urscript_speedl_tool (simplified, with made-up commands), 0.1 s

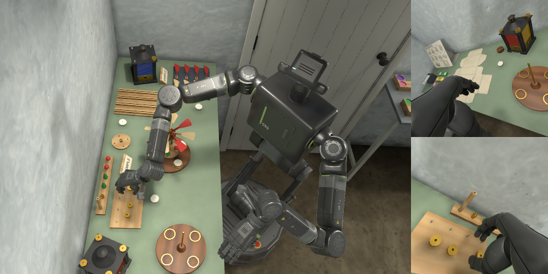R -183 1429 703, 1 100 0, -98 1 19, 35, tips 15 22 124, 23 72 126, 6 72 126, -10 40 66, -22 39 59. L 222 1235 431, 0 100 0, 74 0 67, 96, tips 15 12 123, 21 -106 124, 4 -106 125, -13 -107 122, -28 -104 102. Base. Camera 1521, 8 81 57, 99 -10 0

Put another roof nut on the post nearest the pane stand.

right: speedl(in_tool([0.061, -0.021, 0.088, 0.06, -0.04, -0.03]), a=5)
right: rq_move(160)
right: set_thumb([0.000, 0.000, 0.000])
right: set_index([0.000, 0.000, 0.000])
right: set_middle([0.000, 0.000, 0.000])
right: set_ring([0.000, 0.000, 0.000])
right: set_little([0.000, 0.000, 0.000])
left: speedl(in_tool([-0.005, -0.001, 0.001, 0.00, 0.00, 0.00]), a=5)
left: rq_move(0)
left: set_thumb([0.000, 0.000, 0.000])
left: set_index([0.000, 0.000, 0.000])
left: set_middle([0.000, 0.000, 0.000])
left: set_ring([0.000, 0.000, 0.000])
left: set_little([0.000, 0.000, 0.000])
set_base([0.000, 0.000, 0.00])
